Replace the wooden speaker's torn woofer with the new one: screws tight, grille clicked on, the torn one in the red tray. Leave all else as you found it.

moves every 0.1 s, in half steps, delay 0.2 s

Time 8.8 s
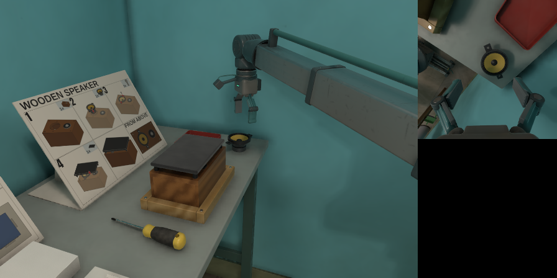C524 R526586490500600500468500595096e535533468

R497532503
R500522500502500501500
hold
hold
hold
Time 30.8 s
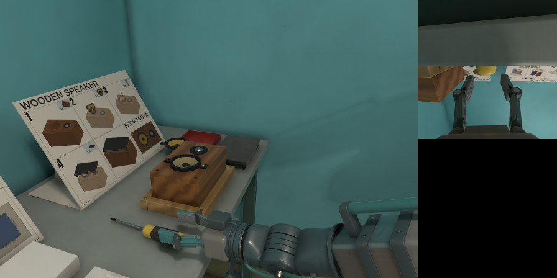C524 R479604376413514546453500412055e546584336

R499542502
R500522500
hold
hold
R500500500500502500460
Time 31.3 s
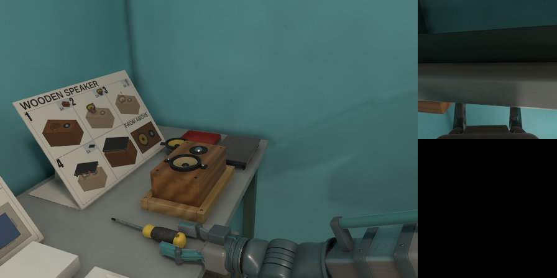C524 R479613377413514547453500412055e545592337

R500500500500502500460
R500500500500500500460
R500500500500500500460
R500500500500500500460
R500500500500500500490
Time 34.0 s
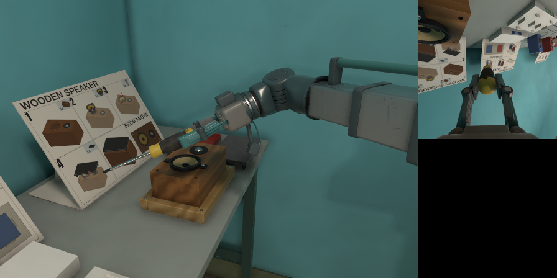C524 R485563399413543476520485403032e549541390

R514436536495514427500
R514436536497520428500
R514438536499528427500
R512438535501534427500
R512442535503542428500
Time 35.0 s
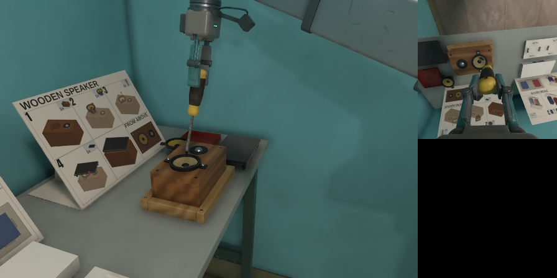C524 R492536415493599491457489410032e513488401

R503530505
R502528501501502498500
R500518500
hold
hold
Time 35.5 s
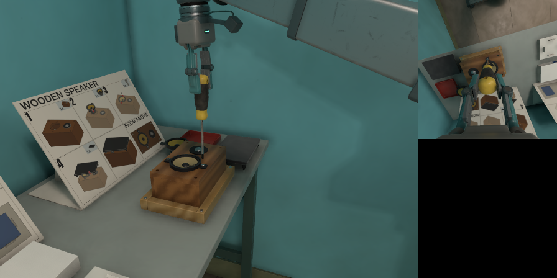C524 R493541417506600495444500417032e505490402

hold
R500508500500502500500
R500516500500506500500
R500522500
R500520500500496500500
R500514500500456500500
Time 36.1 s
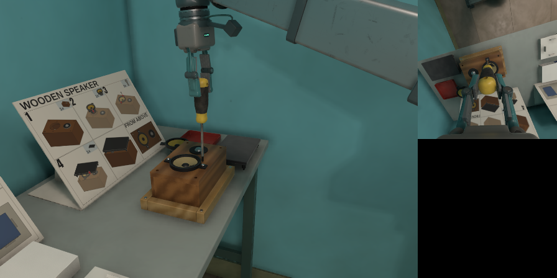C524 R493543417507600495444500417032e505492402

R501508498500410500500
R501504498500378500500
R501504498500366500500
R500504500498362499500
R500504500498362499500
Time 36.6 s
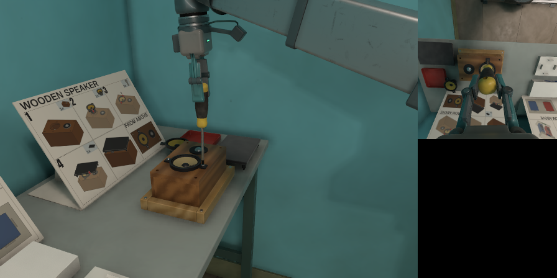C524 R493545417508600499482501402032e505495400

R500504500500362500500
R501504498500362500500
R501504498500362500500
R501504498501362498500
R500504500501364498500
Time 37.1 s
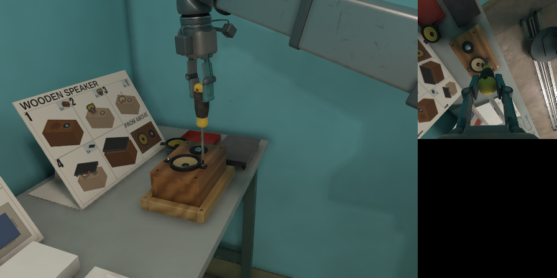C524 R493545417504600506576501435032e507495396

R500504500501364498500
R500504500500362500500
R500504500500362500500
R500504500500362500500
R500504500500362500500
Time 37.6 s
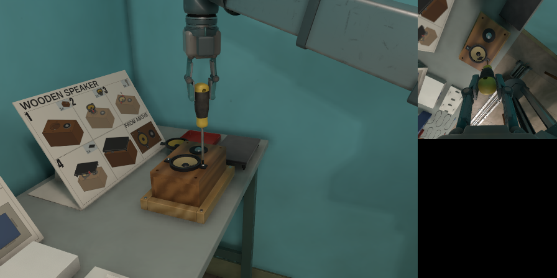C524 R493545417497600508594501533032e511495394

R499504502500362500500
R499504502500362500500
R499504502500362500500
R500504500500362500500
R500504500500364500500
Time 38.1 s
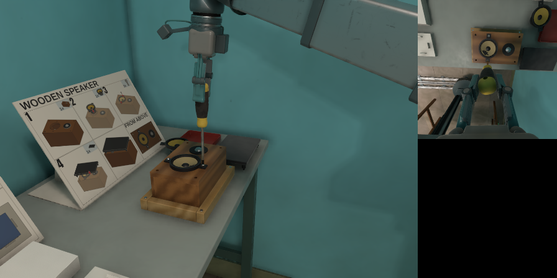C524 R493545417492600501518500598032e514495398

R500504500500364500500
R500504500500362500500
R498504501500362500500
R498504499500362500500
R498504499500362500500
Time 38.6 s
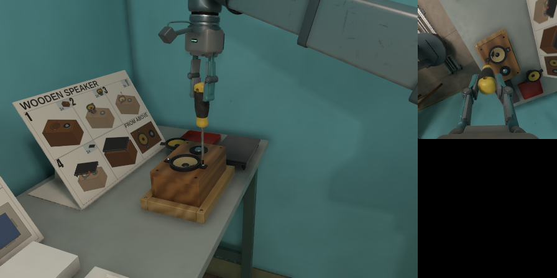C524 R493545417495600494424500565032e512495402

R500504500500362500500
R499504502500370500500
R499504502500410500500
R498504499500454500500
hold
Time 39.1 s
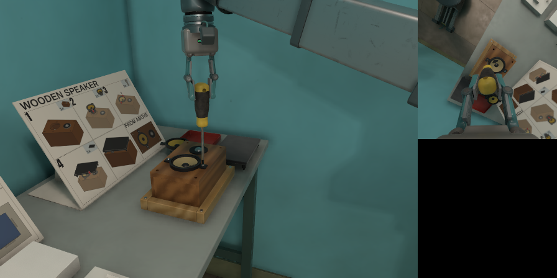C524 R493545417503600493406500467032e507494403

hold
hold
R500498500500502500500
R500494500500512500500
R500492500500554500500
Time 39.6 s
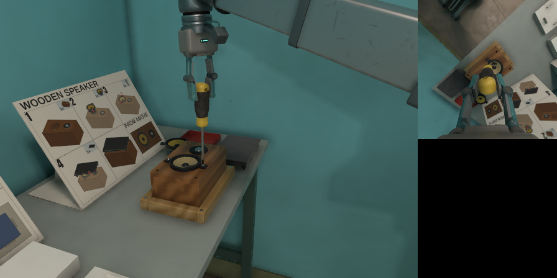C524 R493545417504600493414500449032e506494403

R500494500500600500500
R500498500500630500500
R500500500500640500500
R502498499500644500500
R502498499500644500500
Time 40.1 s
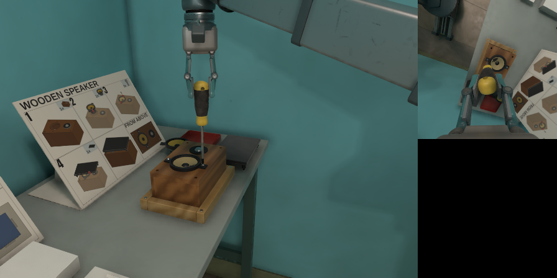C524 R493544417500600492400500506032e508494403

R502500501500644500500
R500500500500644500500
R500500500500644500500
R501500498500644500500
R501500498499644502500
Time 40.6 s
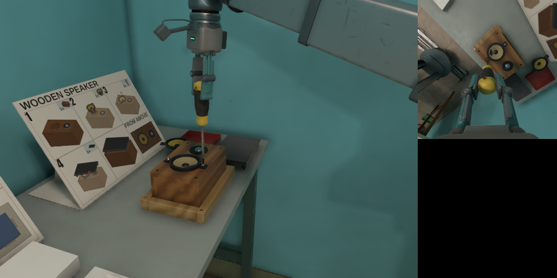C524 R493544417493600497461500592032e512494401

R501500498499646502500
R498498499500646500500
R498498499500644500500
R498500499500644500500
R500500500500644500500
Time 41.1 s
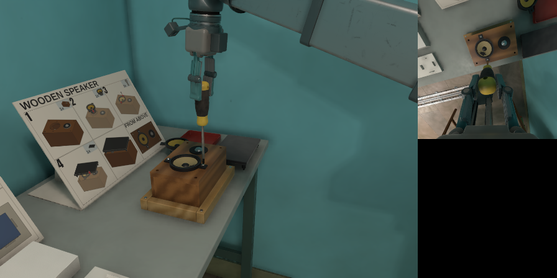C524 R493544417494600505566500575032e513494396

R500500500500644500500
R498500499500644500500
R498500499500644500500
R500500500500646500500
R499506502500646500500
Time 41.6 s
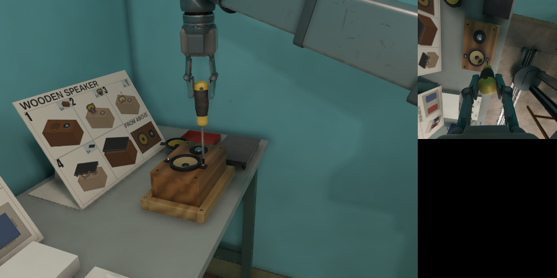C524 R493544417502600508597500475032e509494394

R499512502500628500500
R500510500500546500500
R501506498500452500500
R501506498500384500500
R501506498500360500500
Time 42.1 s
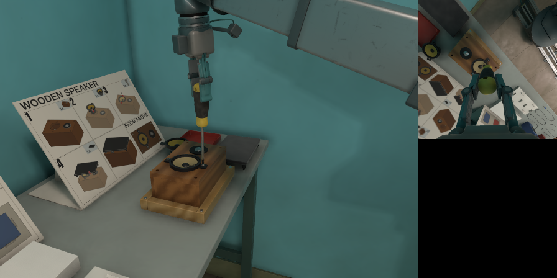C524 R493545417507600504550500414032e505494397

R500506500500354500500
R502506501500352500500
R500506500500352500500
R500506500501352498500
R500506500501352498500
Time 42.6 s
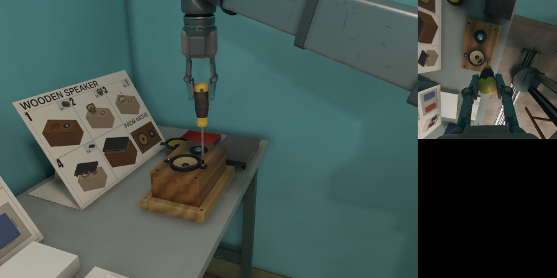C524 R493545417499600508600501500032e509495394

R502506501500352500500
R501506502500352500500
R501506502500352500500
R499506502501352498500
R499506502501352498500
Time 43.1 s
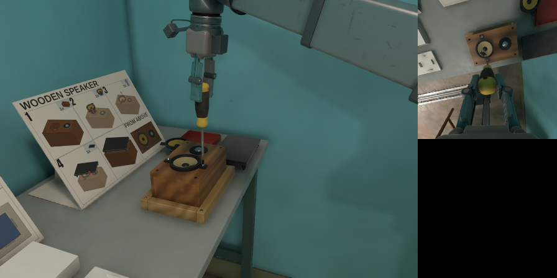C524 R493545417492600504553500585032e513495396

R500506500500352500500
R500506500500352500500
R500506500500352500500
R499506502500352500500
R500506500500352500500
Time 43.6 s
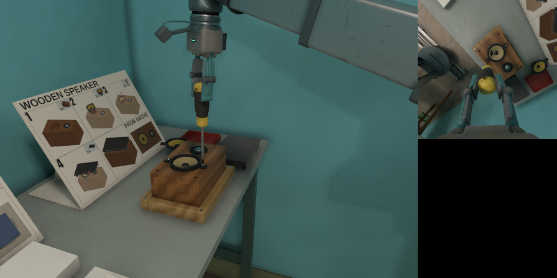C524 R493545417493600496447500585032e513494401

R500506500500352500500
R500506500500352500500
R498506501500360500500
R499506502500400500500
hold
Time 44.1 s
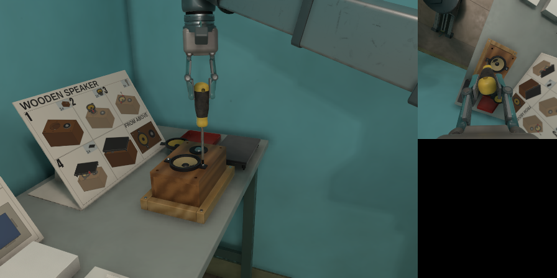C524 R493545417502600492402500479032e508494403

R500506500500482500500
hold
hold
R500500500500500500500
R500494500500512500500
R500492500500554500500
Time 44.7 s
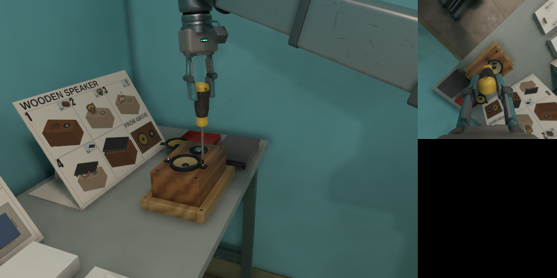C524 R493545417504600493414500449032e506494403

R500492500500598500500
R502496501500630500500
R502500501500640500500
R502500499500644500500
R501500498500644500500
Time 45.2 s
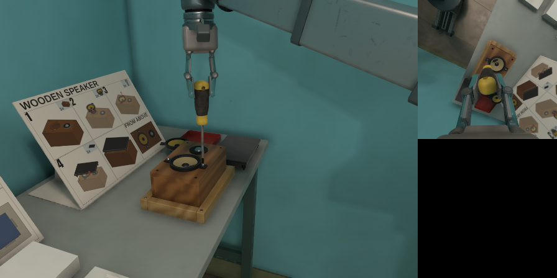C524 R493544417501600492400500495032e508493403

R501500498500644500500
R500500500500644500500
R500500500500644500500
R500500500500644500500
R501500498500646500500
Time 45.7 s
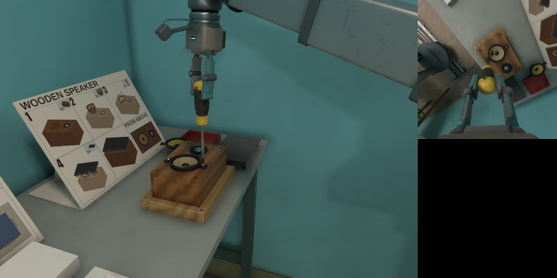C524 R493544417493600496451500587032e513494401

R501498498500646500500
R501498498500644500500
R498498499500644500500
R498500499500644500500
R498500499500644500500
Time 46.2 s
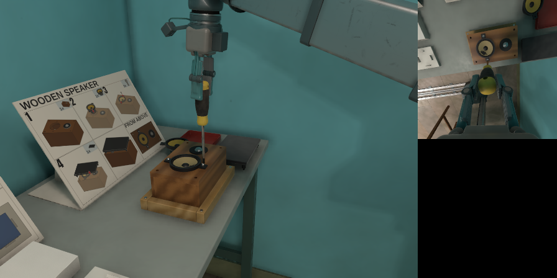C524 R493544417493600504547500588032e513494396

R500500500500644500500
R500500500500644500500
R499500502500646500500
R498500499500646500500
R498506501500644500500
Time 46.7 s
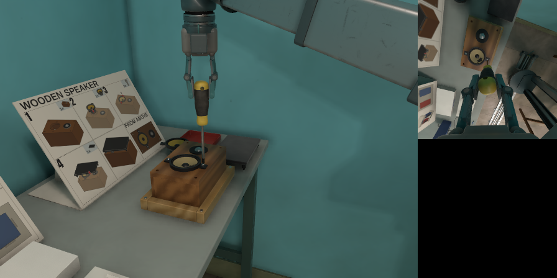C524 R493544417501600508599500486032e509494395

R500512500500628500500
R500512500500546500500
R501506498500452500500
R501506498500384500500
R501506498500360500500
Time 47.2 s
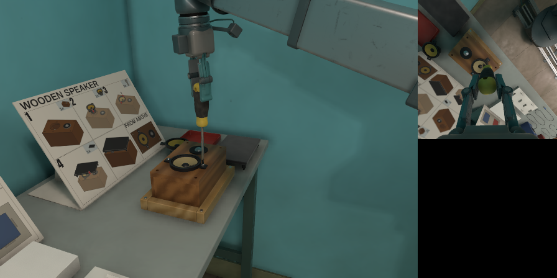C524 R493545417507600504547500412032e505494397

R502506501500354500500
R500506500500352500500
R500506500501352498500
R500506500501352498500
R502506501500352500500
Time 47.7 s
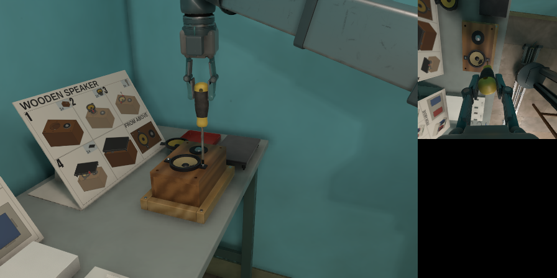C524 R493545417500600508599501489032e509495394

R501506502498352499500
R501506502500352500500
R499506502501352498500
R500506500500352500500
R500506500500352500500
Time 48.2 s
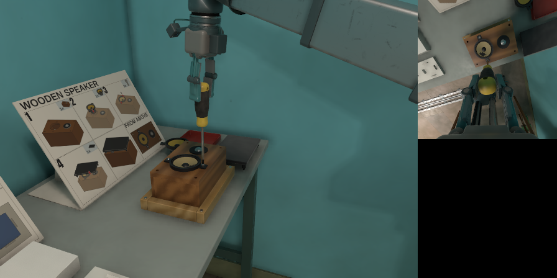C524 R493545417493600504553501585032e513495396

R500506500500352500500
R500506500500352500500
R499506502500352500500
R499506502500352500500
R499506502500352500500
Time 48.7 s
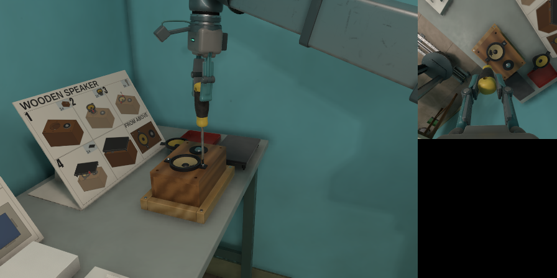C524 R493545417493600496447500585032e512494401

R500506500500352500500
R500506500500352500500
R498506499500360500500
R498506501498400499500
hold
